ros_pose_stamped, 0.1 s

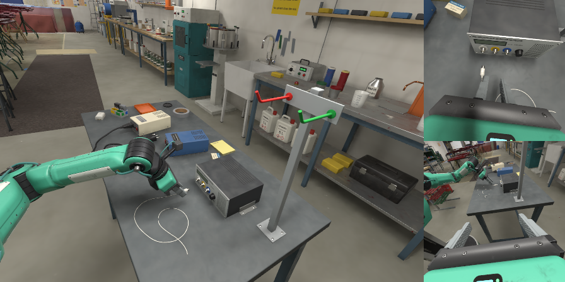R 606 -84 212, -12 90 -42, 99 14 1, 110. L 516 487 56, 56 5 -83, 2 -100 -4, 26. Camera 327 -26 574, 42 75 -51, 89 -45 8
right_pose: {position: {x: 0.6064, y: -0.0843, z: 0.2123}, orientation: {x: -0.550, y: -0.638, z: -0.356, w: 0.404}}
right_gripper: {position: 0.1100}
left_pose: {position: {x: 0.5161, y: 0.4874, z: 0.0564}, orientation: {x: -0.956, y: -0.004, z: -0.292, w: 0.023}}
left_gripper: {position: 0.0259}

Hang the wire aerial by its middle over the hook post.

right_pose: {position: {x: 0.6064, y: -0.0842, z: 0.2123}, orientation: {x: -0.549, y: -0.638, z: -0.357, w: 0.404}}
left_pose: {position: {x: 0.4990, y: 0.4606, z: 0.0570}, orientation: {x: -0.973, y: 0.034, z: -0.229, w: 0.017}}
left_gripper: {position: 0.0229}
